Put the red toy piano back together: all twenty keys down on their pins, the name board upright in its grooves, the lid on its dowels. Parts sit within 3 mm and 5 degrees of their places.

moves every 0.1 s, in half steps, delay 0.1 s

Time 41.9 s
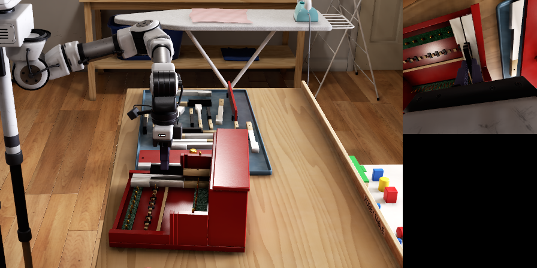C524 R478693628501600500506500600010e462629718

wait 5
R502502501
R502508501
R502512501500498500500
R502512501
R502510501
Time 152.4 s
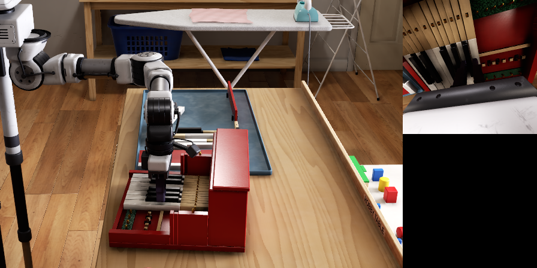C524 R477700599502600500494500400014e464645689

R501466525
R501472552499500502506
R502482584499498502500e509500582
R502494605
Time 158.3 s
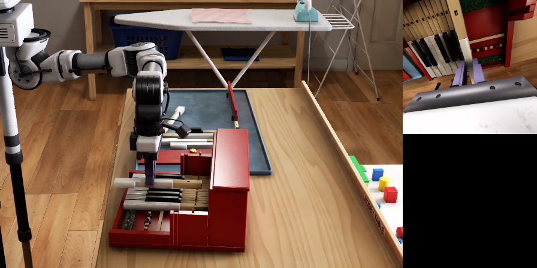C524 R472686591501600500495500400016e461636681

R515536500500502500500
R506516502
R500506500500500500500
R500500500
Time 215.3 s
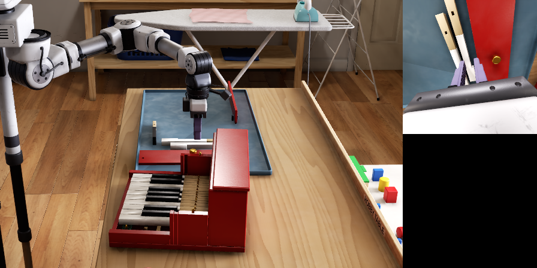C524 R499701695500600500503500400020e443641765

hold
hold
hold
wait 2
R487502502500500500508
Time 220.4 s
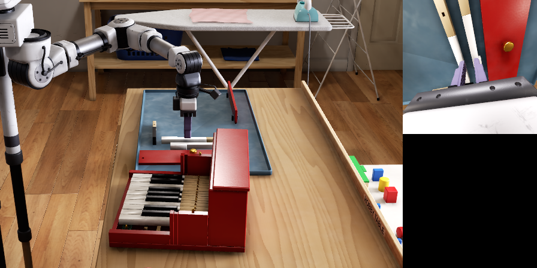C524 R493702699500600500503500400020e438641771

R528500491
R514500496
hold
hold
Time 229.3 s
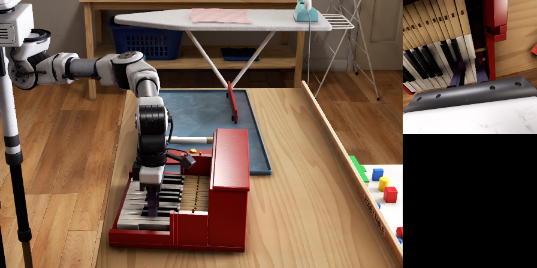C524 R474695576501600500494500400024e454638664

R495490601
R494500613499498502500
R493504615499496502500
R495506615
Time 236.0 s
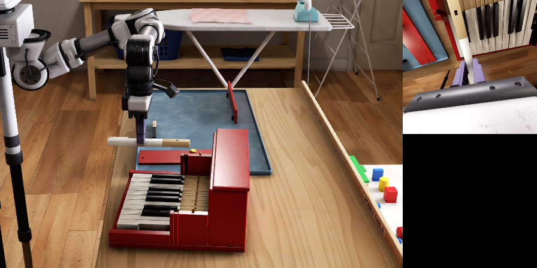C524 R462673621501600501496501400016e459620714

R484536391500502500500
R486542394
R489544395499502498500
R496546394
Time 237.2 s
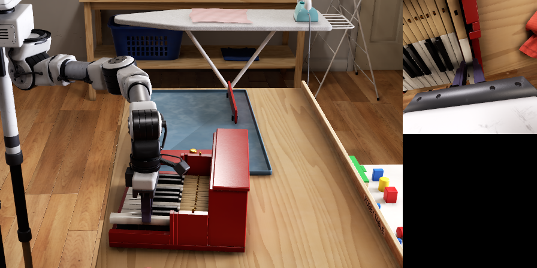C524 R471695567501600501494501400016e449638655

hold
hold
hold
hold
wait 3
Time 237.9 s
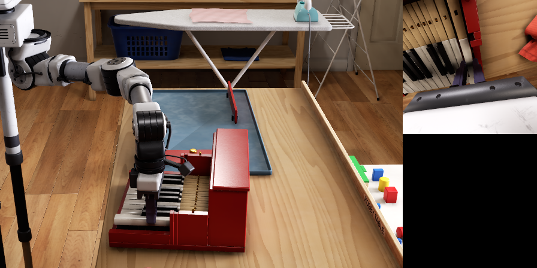C524 R473696567501600500494500400016e448639654

hold
R501502498
R503504497
R504508495
R501510496
R501512498
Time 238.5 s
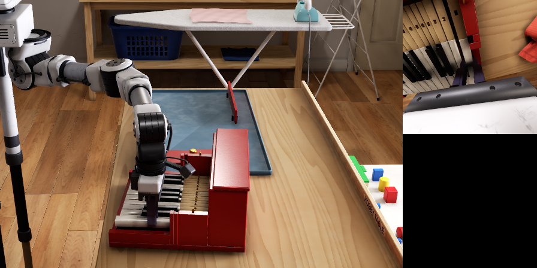C524 R474697566501600500494500400016e448640653

R500512500
R500512500
R500512500
R500512500
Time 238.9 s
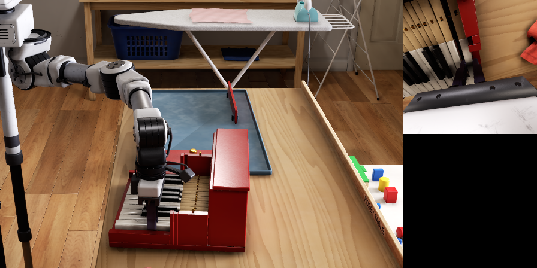C524 R474700566501600500494500400016e448641653

R500510500
hold
hold
R500500500500500500510
R500500500500500500508
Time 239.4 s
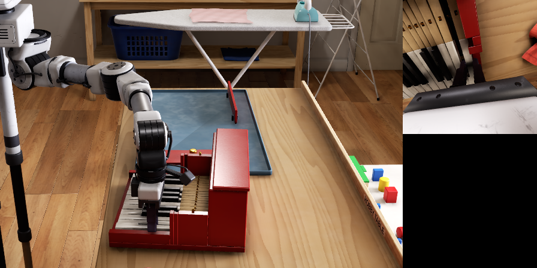C524 R474701566501600500494500400016e448642653

hold
hold
hold
R500490500
R499476502
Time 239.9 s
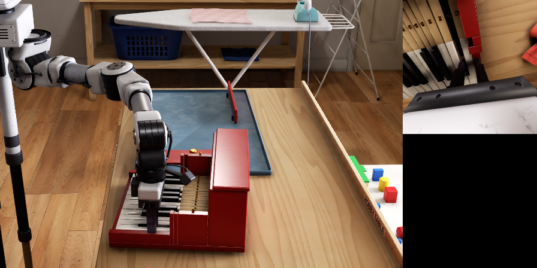C524 R474701566501600500494500400024e448642653

R498462514
R499456531500500500491
R498466562500494500500
R494482590500486500500
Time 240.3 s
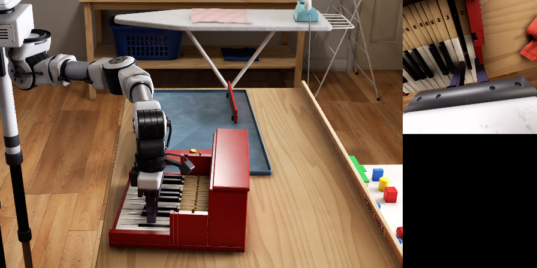C524 R474694569502600500494500400024e450638657

R493494608500474500500
R494502613501464502500
R494504613501456502500
R493506615501448502500e518472614
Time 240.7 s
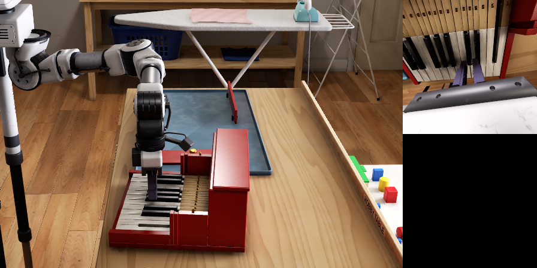C524 R472692590502600500511500401015e460632680

R491506614500444500500e510472614
R493506615500440500500e502474611
R494506613499438502500
R493506615501434502500
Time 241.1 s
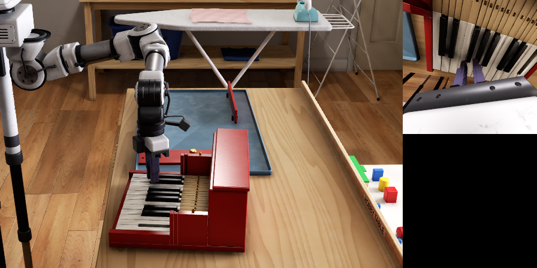C524 R471693614502600500548499412015e462627704

R491506614501434502500
R494506613499436502500e476494608
R494506613500438500500e473512611
R493506615500440500500e464506608
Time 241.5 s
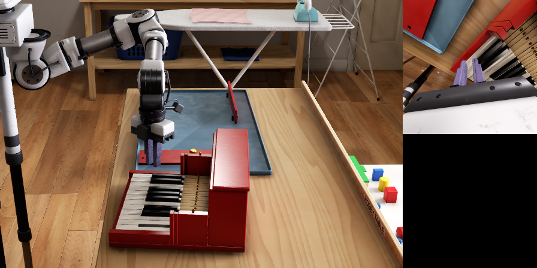C524 R469695638501600500583499444015e459623727

R493504615501442502500e455494603
R494504613501446502500
R494506613500452500500
R494506613500460500500
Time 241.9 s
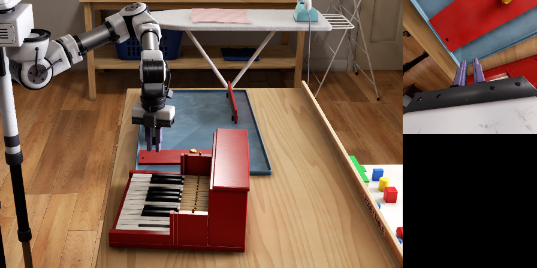C524 R468696662500600500599500483015e449623749

R494506613500472500500
R492506612502482501500
R492508612
R494508613
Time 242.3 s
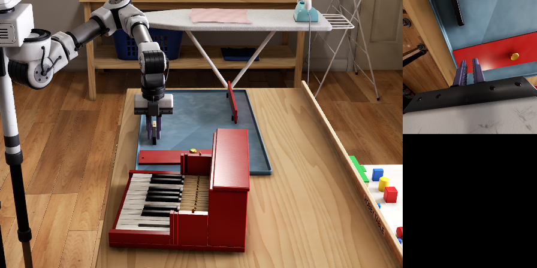C524 R467697685501600500600499505015e433622769

R493510600
R494512584500500500500
R496516557
R499516533
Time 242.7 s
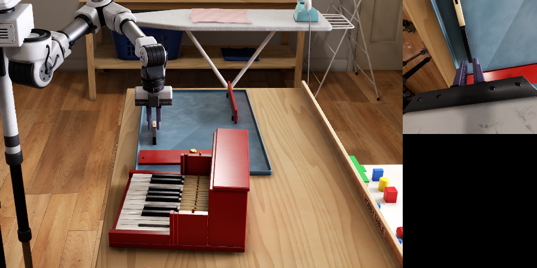C524 R465699706501600500600499506015e417624782

R500510515
R501504504
hold
hold
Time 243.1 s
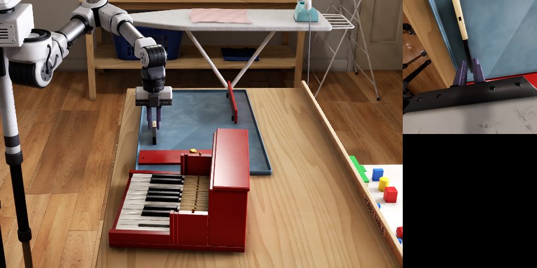C524 R465701711500600500600500506015e413626784

hold
R500506500
R501512498
R501518498
R501520498
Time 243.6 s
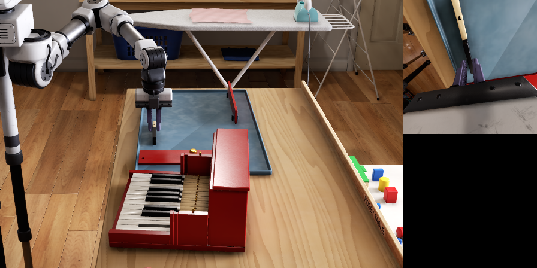C524 R465703711500600500600500506015e414626784

R500516500
R500510500
hold
hold
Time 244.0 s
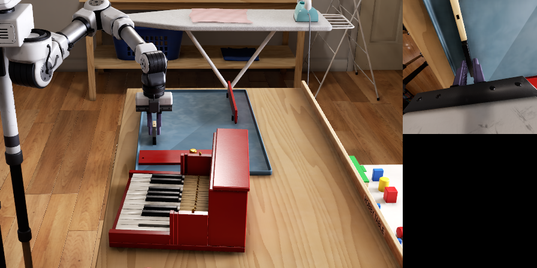C524 R465706711500600500600500506015e415628784

R500500500500502500492
hold
hold
hold
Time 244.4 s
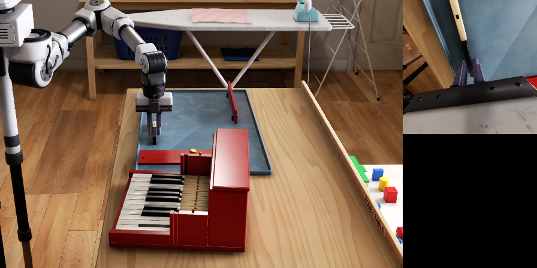C524 R465706710500600500600500505012e415628784

hold
hold
R500500500500500500496
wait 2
R500488500
R499474498
R498460485
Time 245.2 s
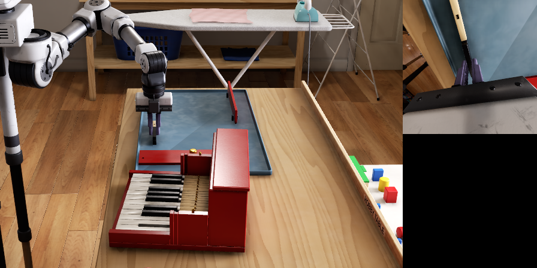C524 R465705710500600500600500505010e415627784

R498454464
R497454432
R496460409e567496455
R493468396e582514449
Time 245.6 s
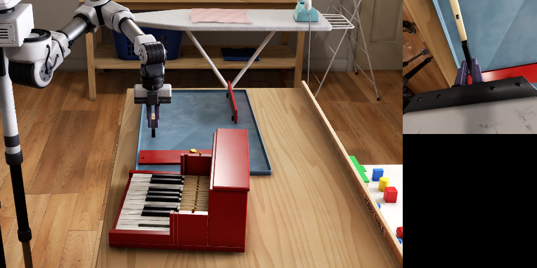C524 R465696703501600500600499506010e419623780

R494474392e583506437
R493476389
R493476389
R493478389e573500415
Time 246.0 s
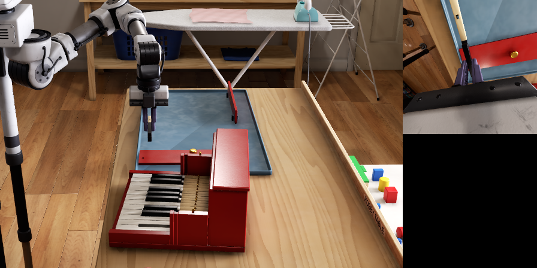C524 R463690681500600500600500506010e436622767

R495480390e574520411
R495484390499508502500e568518405
R493486389499518502500
R493488389500536500500
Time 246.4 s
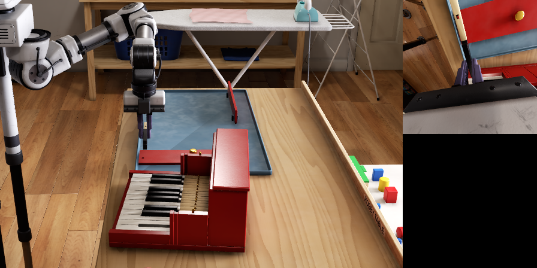C524 R462686658500600500600500504010e451624747

R493492389499552498500
R495496390498564499500
R494498392500572500500
R495502396500574500500
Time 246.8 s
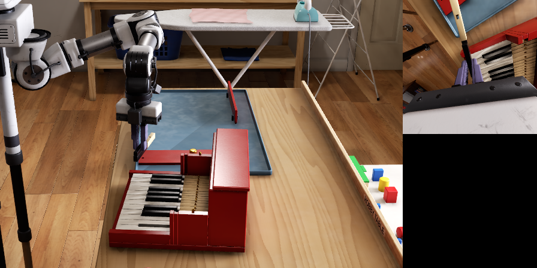C524 R461684634500600500595500470010e460625725

R494506400498574499500
R495508403498574499500
R495508403498574499500e499510406
R494512400500574500500e492508402
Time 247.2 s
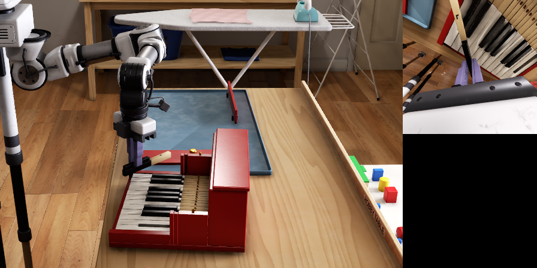C524 R459685613500600501566500425010e463629703

R497512397499574498500
R501516392499570498500
R509518392498562499500
R526520399500546500500
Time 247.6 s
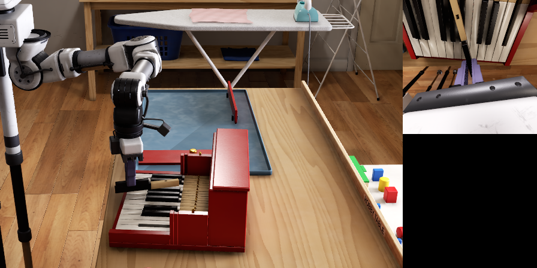C524 R459687591501600501519500402010e460633681

R545520411498530499500
R559520434498514499500
R564518461
R553512482
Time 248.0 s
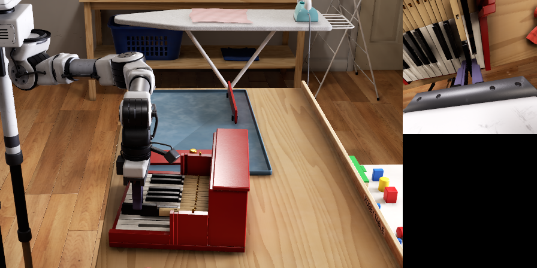C524 R466692572500600501494501400010e453638661

R537506494
R519502499
hold
hold
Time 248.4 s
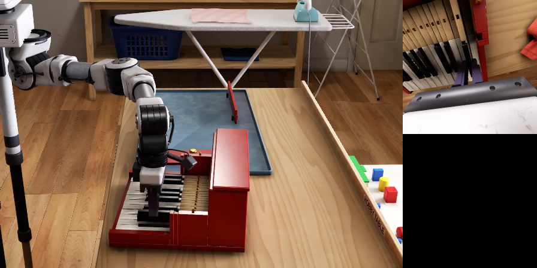C524 R474693570501600500494500400010e450640657

hold
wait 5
R502502501
R502506499
R504510499
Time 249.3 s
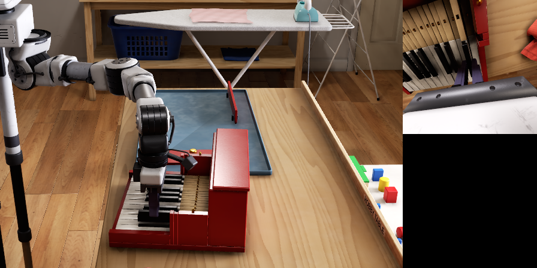C524 R475694570501600500494500400010e450640657

R502512499
R502512501
R500512500
R500512500
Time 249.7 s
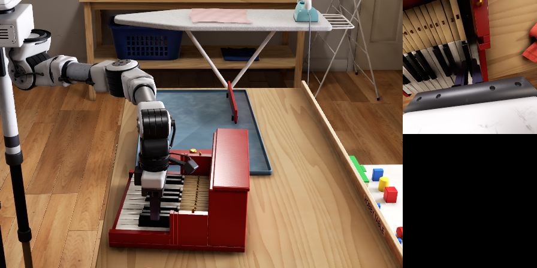C524 R475696570501600500494500400010e450641657

R500512500
R500512500
R500512500
R500512500
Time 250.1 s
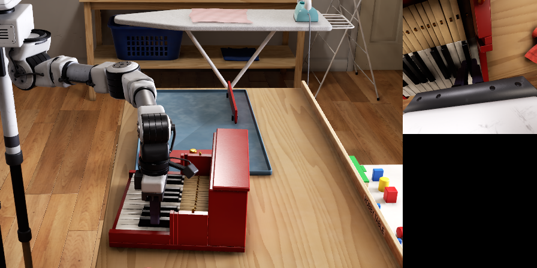C524 R475699570501600500494500400010e451642657

R500510500
R500506500
hold
hold
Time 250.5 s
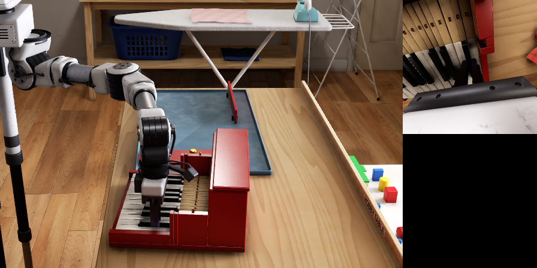C524 R475700570501600500494500400010e451643657

R500500500500500500510
R500500500500500500504
hold
hold
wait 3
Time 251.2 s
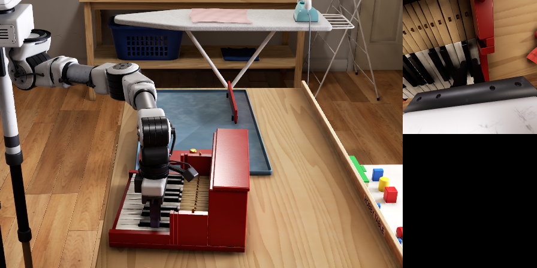C524 R475700570501600500494500400014e451643657

R500490500
R499476502
R504460514
R510450530500500500510
R518454560
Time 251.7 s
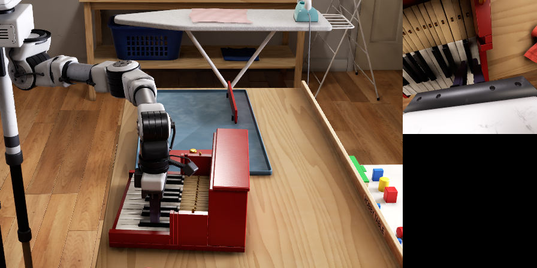C524 R475696570501600500494500400014e451641658

R523466584
R530478603500500500500
R531482607
R531484607
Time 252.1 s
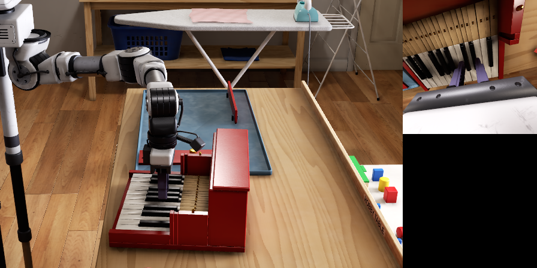C524 R480688586501600500494500400024e459636675

R529486607
R529486607
R531486607
R531486607
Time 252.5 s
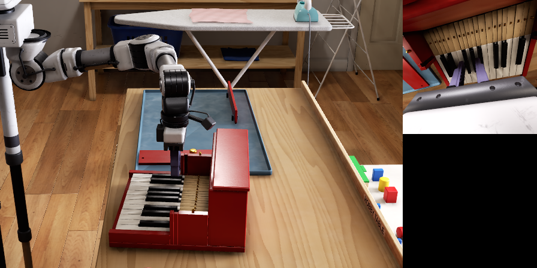C524 R486685609501600500494500400024e463633697

R531486607
R531488607
R529490607
R529492607500492500500
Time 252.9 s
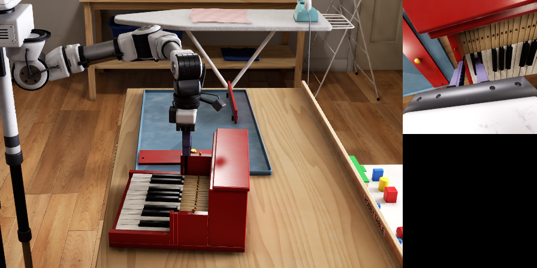C524 R493682632501600500494500400024e463632717

R531492607500480500500
R531494607500468500500
R531496607500460500500
R531498607502454501500
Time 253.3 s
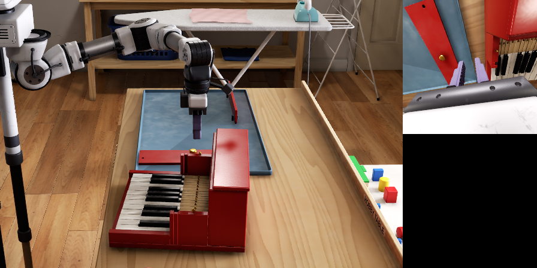C524 R499681654501600500507500400024e458631735

R531500607501448502500
R531502607499444502500
R531504607500440500500
R529504607500438500500
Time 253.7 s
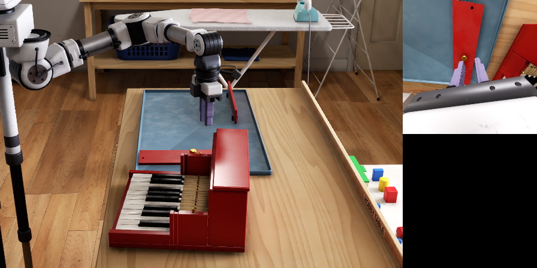C524 R506681677501600500543500410024e452631749

R529506607500438500500
R531508607502438501500
R531510607502438501500
R529510607500440500500
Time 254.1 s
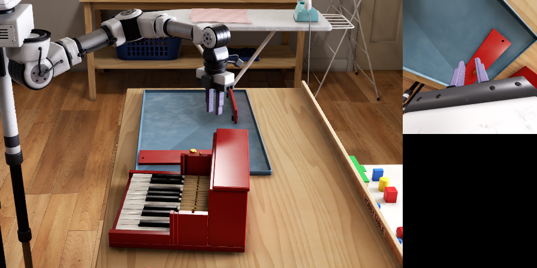C524 R513682699501600500578500438024e445631760

R529512607500442500500
R529514607500446500500
R531514607500452500500
R531514607500458500500
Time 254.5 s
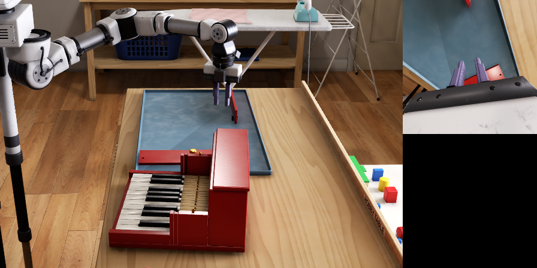C524 R519684722500600500597500476024e440632766

R531514607500462500500
R529514605500476500500
R528516602502490501500
R525518591
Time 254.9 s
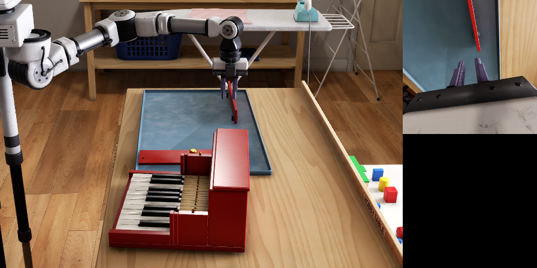C524 R526687745500600499600500502024e438634768

R521520577501500498500
R516520553
R510516530
R505510512
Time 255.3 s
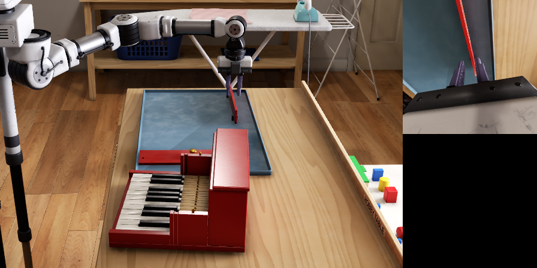C524 R530691761500600500600500503024e440638768

hold
hold
hold
hold
R499502510
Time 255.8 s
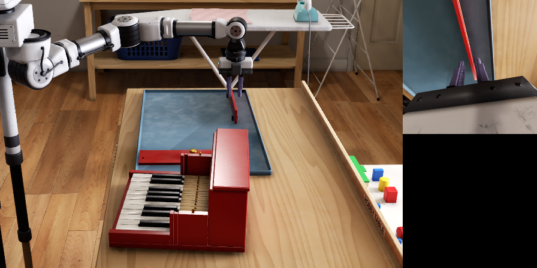C524 R531692762500600500600500503024e440638768

R499504525
R498508549
R497512566
R498516570
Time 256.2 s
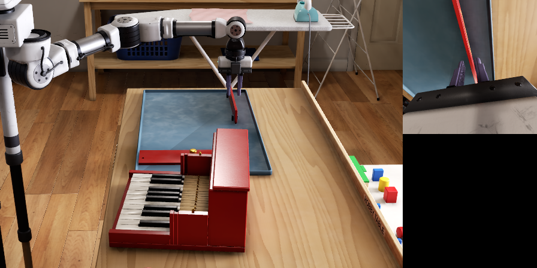C524 R531694770500600500600500503024e440639768

R499522560
R499530537
R499536518
R500530506
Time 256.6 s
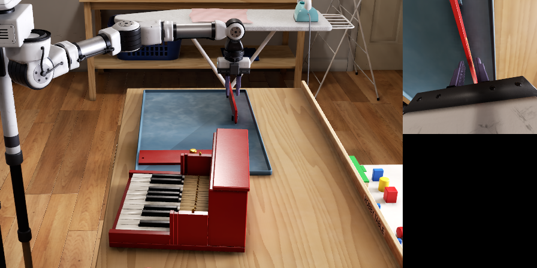C524 R530699780500600500600500503024e440642768

R499520502500498500500
R501510498
hold
hold
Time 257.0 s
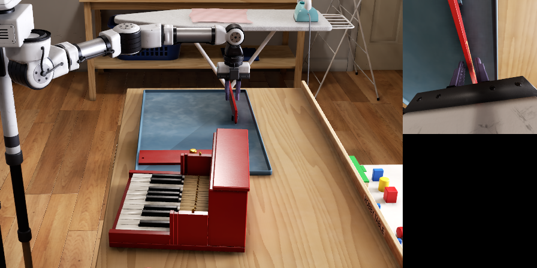C524 R530703781500600500600500504024e440645768

R500500500500500500476
hold
hold
hold
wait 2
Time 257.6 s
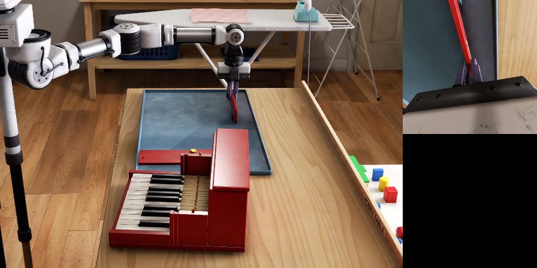C524 R530703780500600500600500504008e441645768

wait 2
R500488500
R498472499
R498450491
R496438480
